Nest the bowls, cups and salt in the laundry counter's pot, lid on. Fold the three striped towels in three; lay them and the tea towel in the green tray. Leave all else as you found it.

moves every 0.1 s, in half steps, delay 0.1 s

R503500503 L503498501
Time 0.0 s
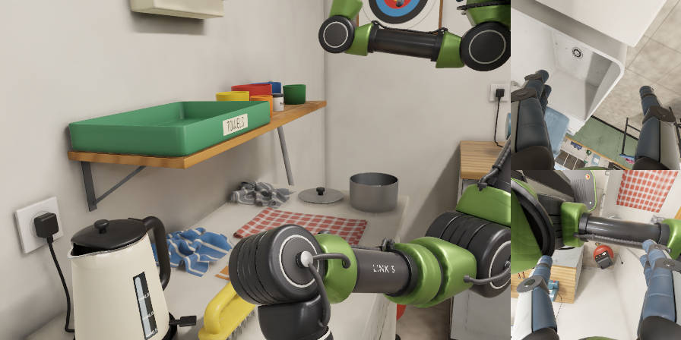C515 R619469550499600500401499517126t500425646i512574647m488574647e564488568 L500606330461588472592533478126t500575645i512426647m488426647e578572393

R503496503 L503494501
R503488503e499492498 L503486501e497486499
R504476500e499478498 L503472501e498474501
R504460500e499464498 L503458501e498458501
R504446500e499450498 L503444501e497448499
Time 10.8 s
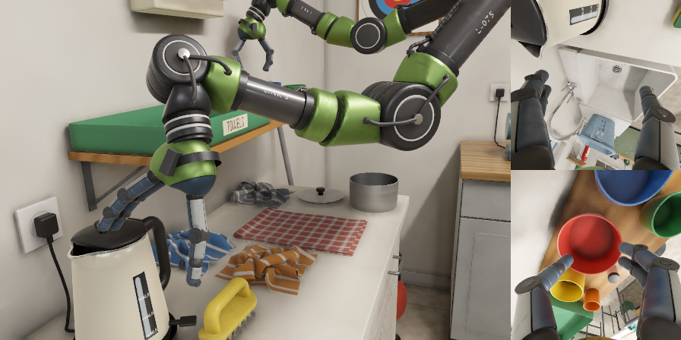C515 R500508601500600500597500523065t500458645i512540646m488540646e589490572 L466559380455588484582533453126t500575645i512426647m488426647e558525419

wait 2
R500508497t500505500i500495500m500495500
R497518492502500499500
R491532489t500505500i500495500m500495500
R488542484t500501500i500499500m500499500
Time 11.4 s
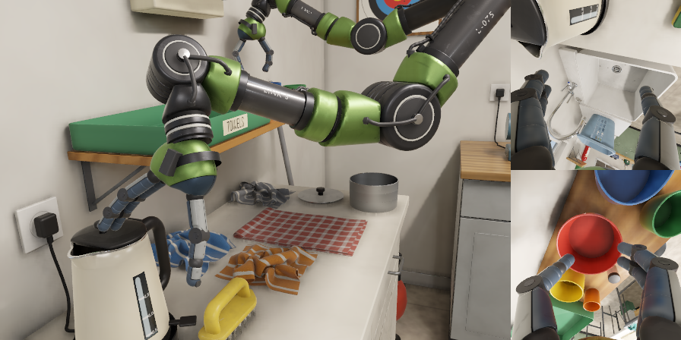C515 R500509601500600500597500523058t500461645i512537646m488537646e588491571 L466559380455588484582533453126t500575645i512426647m488426647e558525419

R488548484t500508499i500494499m500494499
R488550484t500502500i500498500m500498500
R493548491t500508499i500493499m500493499
R498544494t500499501i500501501m500501501
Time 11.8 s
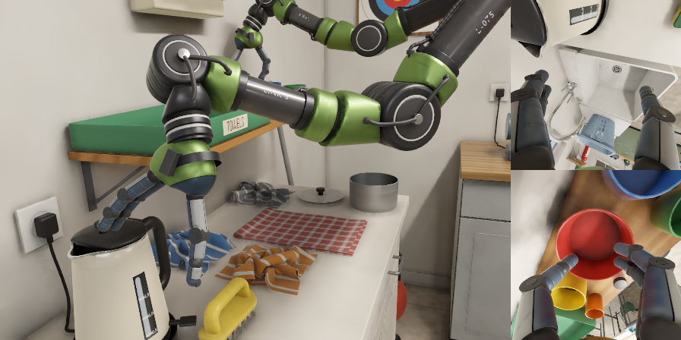C515 R498516599501600500597499523050t500466645i512533646m488533646e588492570 L466559380455588484582533453126t500575645i512426647m488426647e558525419

R502542499
R504538499
R506532501i500501500m500501500
R506524501t500499500
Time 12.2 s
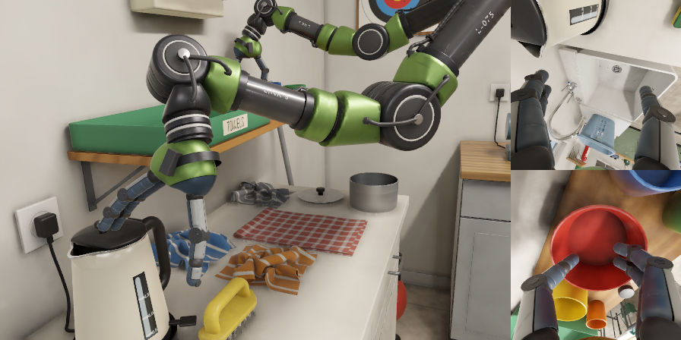C515 R497523598501600500597499523051t500466645i512534647m488534647e590495569 L466559380455588484582533453126t500575645i512426647m488426647e558525419

R504514502
hold
hold
hold
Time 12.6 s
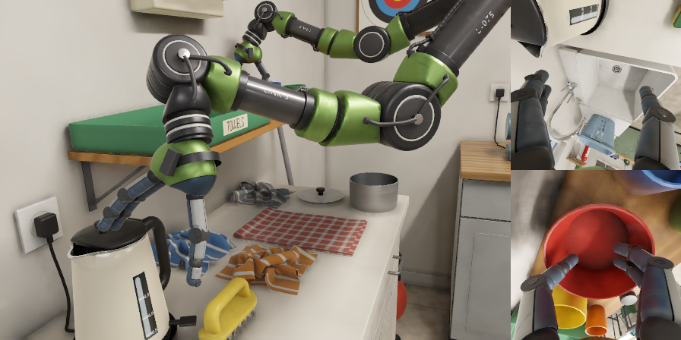C515 R497526598501600500597499523051t500465645i512534647m488534647e590496568 L466559380455588484582533453126t500575645i512426647m488426647e558525419

hold
Rt500492500i500508500m500508500
Rt500485500i500515500m500515500
hold
hold
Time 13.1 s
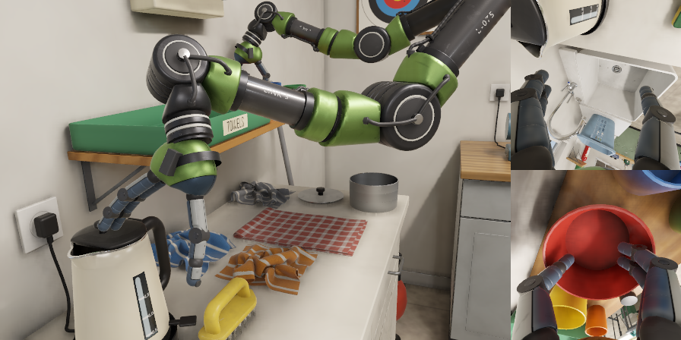C515 R497526598500600500597499523069t500456646i512542647m488542647e590496568 L466559380455588484582533453126t500575645i512426647m488426647e558525419

Rt500495500i500506500
Rt500494499i500507499m500505499
Rt500493499i500508499m500506499
Rt500492499i500509499m500507499
Rt500491500m500508500
Rt500489500i500510499
Rt500489499i500511498m500509499
Rt500488499i500512499m500509499
Rt500487498i500513498m500510498
Rt500486498i500514498
Rt500485498i500514498m500511498
Rt500484498i500515498m500512498
Rt500483497i500516497
Rt500482497i500517497m500513498
Rt500481497m500514498
Rt500480497i500518497
Rt500479497i500519497m500515498
Ri500520497
Rt500478496m500516497
Rt500477496i500521496
Rt500476496i500522496m500517497
Rt500475495i500522495
Rt500474495i500523495m500518497
Rm500519497
Rt500473494i500524495
Rt500472494i500525495m500520496
Rt500471493i500526494
Rt500470493m500520496
Rt500469493i500527494m500521496
Rt500468493i500528494
Rt500468492i500528493m500522495
Ri500529493
Rt500467492i500530493m500523495
Ri500530492m500524495
Ri500531492
Rm500525494
Rt500466492i500532492
Ri500533491m500526494
hold
Rt500465492i500534491m500527494
hold
Ri500535490m500528493
hold
Rt500465491i500536490m500528493
Rm500528493
Rt500464491i500537489m500529493
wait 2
Rt500460490i500542487m500534491
Rt500459489i500543486m500534490
Ri500544485m500535489
Rm500535489
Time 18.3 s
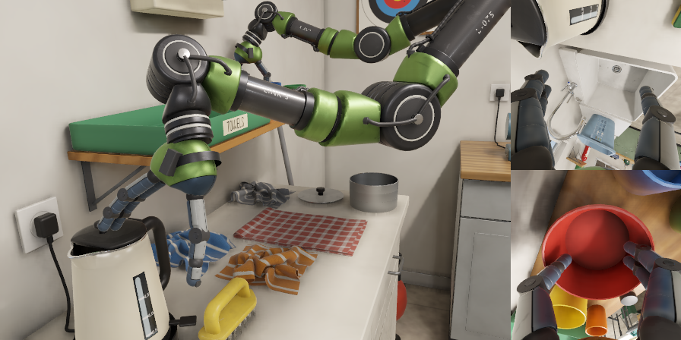C515 R497526598500600500597500523076t500455647i512548648m488549647e590496568 L466559380455588484582533453126t500575645i512426647m488426647e558525419

Rm500536489
Ri500543485
Rm500536488
Rm500536488
Ri500542484m500536487
Rm500537487
hold
hold
Rm500537486
Rm500538486
hold
Ri500541485m500538486
hold
Rm500539485
Ri500540484
hold
hold
Ri500539485
hold
Ri500540485
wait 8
Rm500539485
hold
hold
hold
hold
hold
hold
hold
Ri500541485
hold
hold
hold
Rm500539485
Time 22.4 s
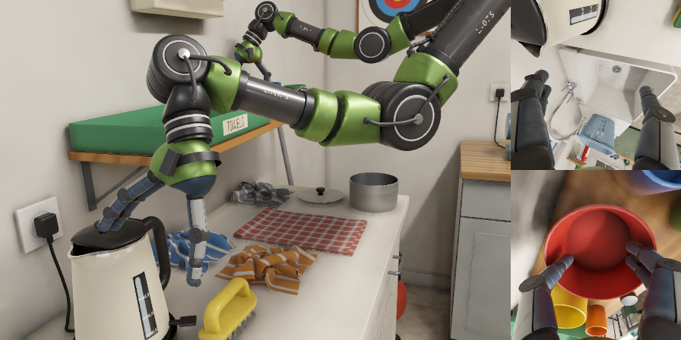C515 R497526598500600500597500523077t500457647i512551648m488552647e590496568 L466559380455588484582533453126t500575645i512426647m488426647e558525419

hold
hold
Ri500540485
hold
hold
Ri500539485
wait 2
R506496501
R506492501m500540485
R506488501
R503484500
R503480500m500539485
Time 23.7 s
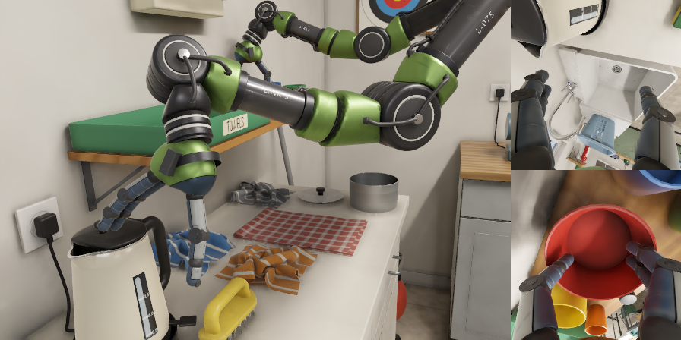C515 R497525598500600500597500523077t500458647i512551648m488553647e590496568 L466559380455588484582533453126t500575645i512426647m488426647e558525419

R503480500
R504480502m500538485
R506482501i500538485
R506484501
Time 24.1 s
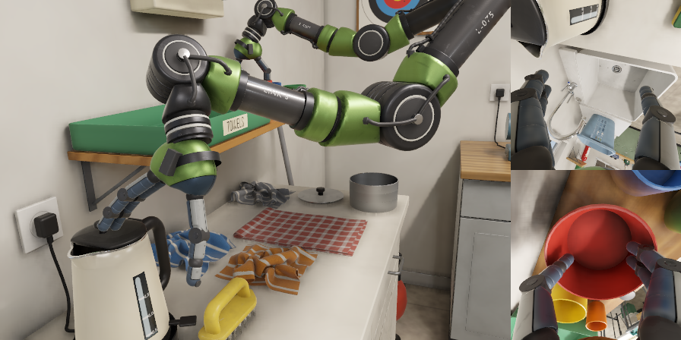C515 R497523598500600500597499523077t500458647i512552648m488553647e589495569 L466559380455588484582533453126t500575645i512426647m488426647e558525419

hold
hold
Rm500537485
hold
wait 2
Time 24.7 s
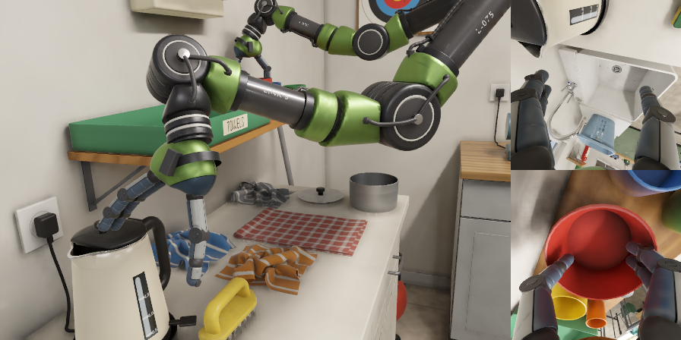C515 R497521598500600500597499523077t500458647i512552647m488553647e589494569 L466559380455588484582533453126t500575645i512426647m488426647e558525419

hold
Ri500539485
hold
hold
hold
hold
hold
hold
Ri500540485
hold
hold
hold
hold
hold
hold
R504496502
hold
Rm500537486
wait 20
Ri500540485
hold
hold
hold
hold
hold
hold
hold
hold
R507486499i500539485
R509474498
R510456497498502501500
R515444496
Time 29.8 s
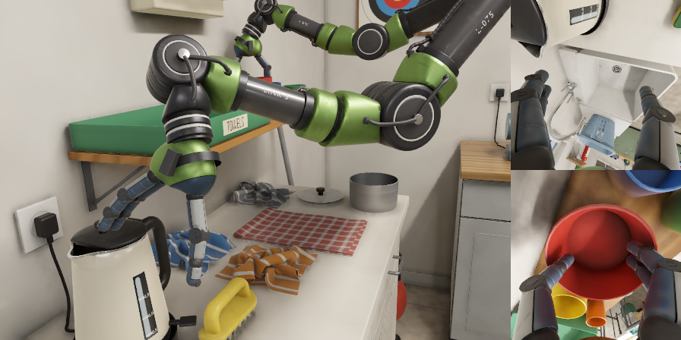C515 R497519598500600500597499523077t500458647i512552647m488553647e589494569 L466559380455588484582533453126t500575645i512426647m488426647e558525419

R528438493500502503500
R544440491501500504500
R566452486502500506500
R584468484502500506500
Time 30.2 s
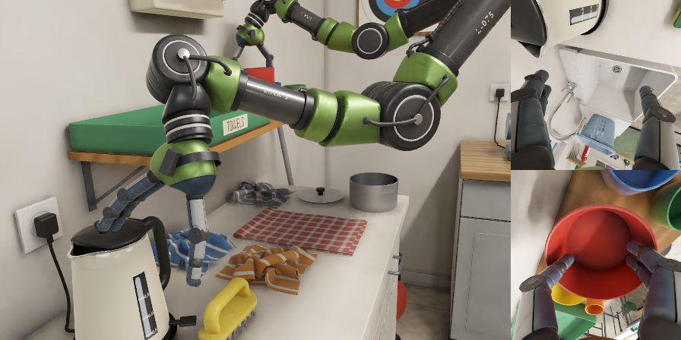C515 R500511597499600500597501522077t500458647i512552647m488553647e589494569 L466559380455588484582533453126t500575645i512426647m488426647e558525419

R598482482503500508500
R606490480503500508500
R611496479503500508500
R611498479503500508500i500538485
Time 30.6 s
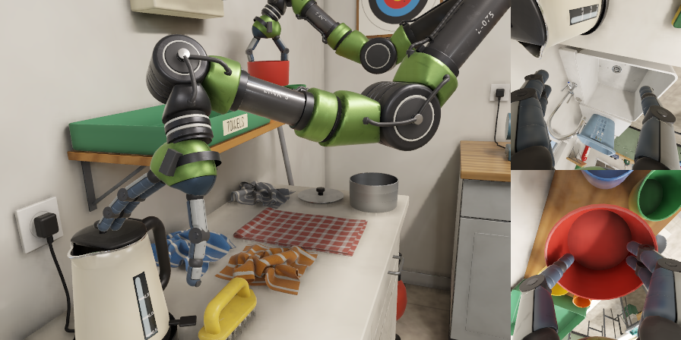C515 R515507593494600503597505522077t500458647i512552647m488553647e598509567 L466559380455588484582533453126t500575645i512426647m488426647e558525419

R612500480503500508500
R612502478503500508500
R612504478503500508500
R611506476503500508500
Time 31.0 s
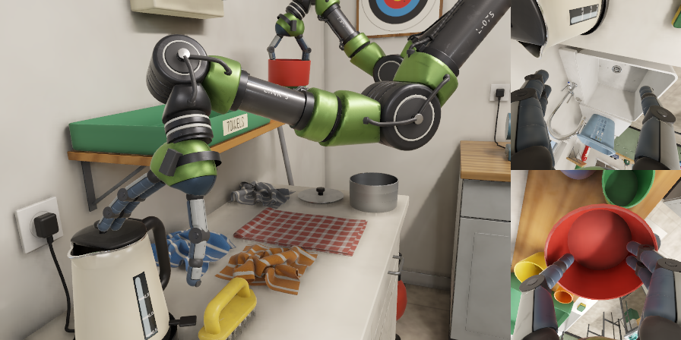C515 R529508590490599505597509522077t500458647i512552647m488553647e605518566 L466559380455588484582533453126t500575645i512426647m488426647e558525419

R611506476503500508500
R613508475503500508500
R611510473503500508500
R611512473503498508500
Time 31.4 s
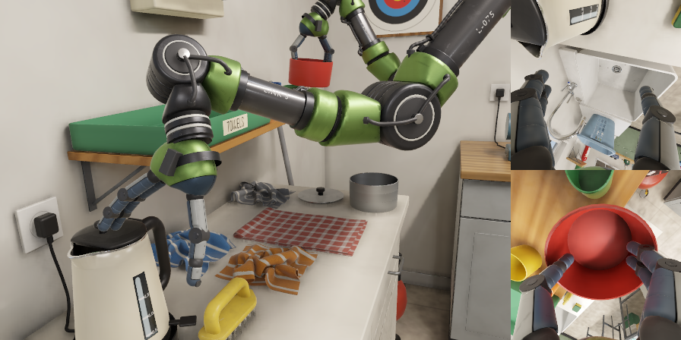C515 R548509585484598508596514523077t500458647i512552647m488553647e617529562 L466559380455588484582533453126t500575645i512426647m488426647e558525419

R610514475502500506500
R608520476502500506500
R603532475
R595546478500500500500
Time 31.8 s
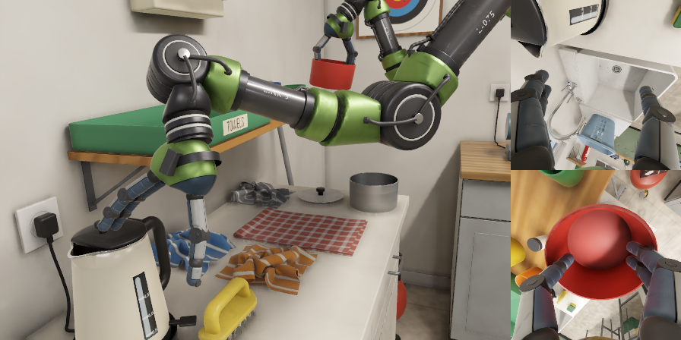C515 R564511581480598509596517523077t500458647i512552647m488553647e629537558 L466559380455588484582533453126t500575645i512426647m488426647e558525419

R584564480499500496500
R570578483497500492500
R557588485495500491500i500539485
R551592488494500489500
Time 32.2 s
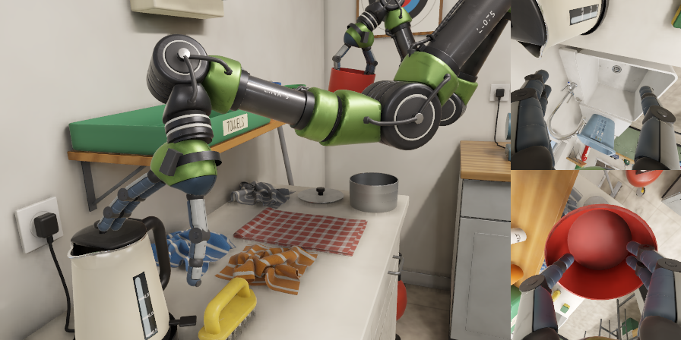C515 R576521578482598509596516523077t500458647i512552647m488553647e643544551 L466559380455588484582533453126t500575645i512426647m488426647e558525419

R547596488494500487500
R545596490494500487500m500536487
R541598491496500488500
R537596492495500491500
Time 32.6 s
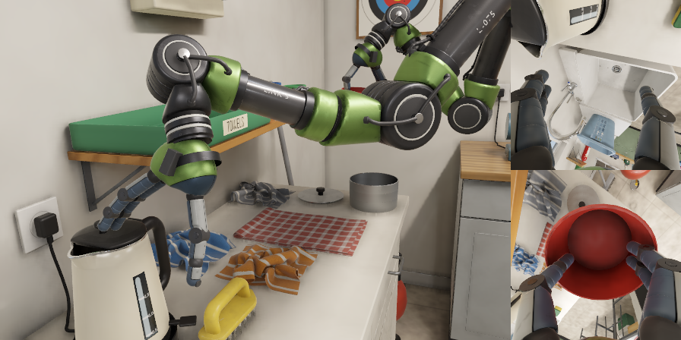C515 R583536575488599506597510523077t500458647i512552647m488553647e656548542 L466559380455588484582533453126t500575645i512426647m488426647e558525419

R532596492495500491500
R528594493495500491500
R523594494497500492500
R519594495497500492500
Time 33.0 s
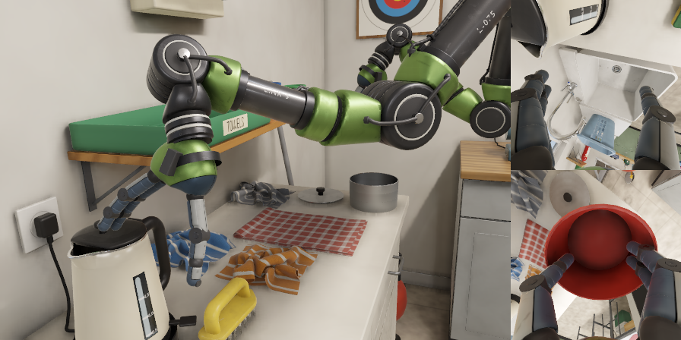C515 R587550574493600503597506523077t500458647i512552647m488553647e664549537 L466559380455588484582533453126t500575645i512426647m488426647e558525419

R516592495
R516592495498500494500
R516592495498500494500
R515588496498500494500
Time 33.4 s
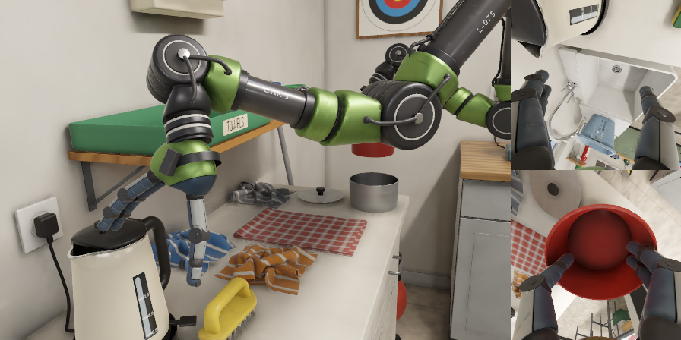C515 R590566573497600502597503522077t500458647i512552647m488553647e673548530 L466559380455588484582533453126t500575645i512426647m488426647e558525419

R513574497
R512558499498500497500
R509536498
hold
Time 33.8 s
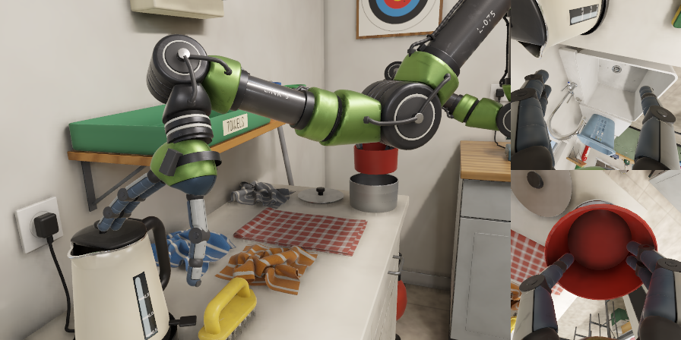C515 R591578572500600500597500522077t500458647i512552647m488553647e676548528 L466559380455588484582533453126t500575645i512426647m488426647e558525419

Rm500535487
hold
hold
hold
hold
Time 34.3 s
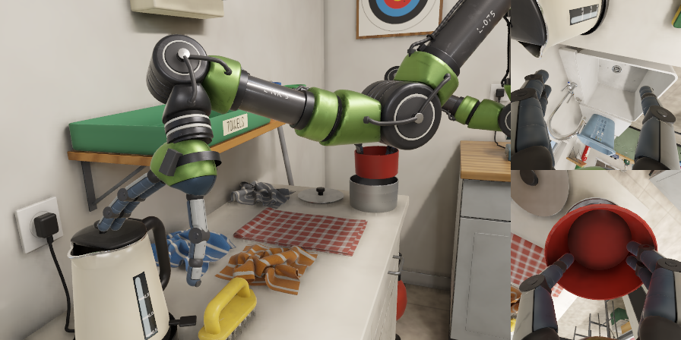C515 R592579572500600500597500522077t500458647i512552647m488552647e676548527 L466559380455588484582533453126t500575645i512426647m488426647e558525419

hold
hold
hold
hold
hold
hold
hold
Rm500534487
hold
hold
Rt500456488
hold
hold
hold
hold
hold
hold
hold
hold
hold
Rm500535488
hold
hold
hold
hold
hold
hold
hold
hold
Rm500534488
hold
hold
hold
hold
hold
hold
Rm500533488
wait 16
Rm500532488
hold
hold
R501504502
R500508503500500503500m500533489
R497518505498500504500i500540485
R498524507498500507500
R498534507
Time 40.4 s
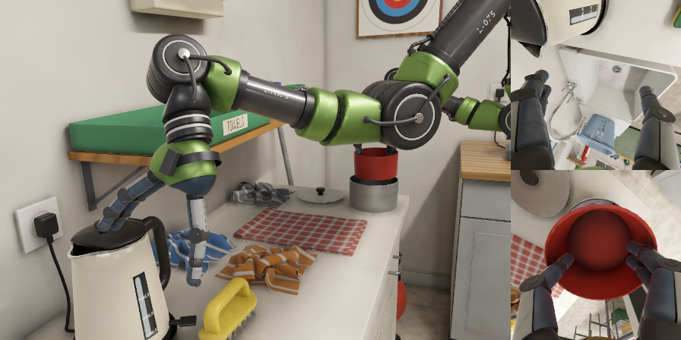C515 R591581572499600499597501522077t500458647i512552647m488552647e677548527 L466559380455588484582533453126t500575645i512426647m488426647e558525419

R500542503i500539485m500533489
R501550502
R501554502
R501554502
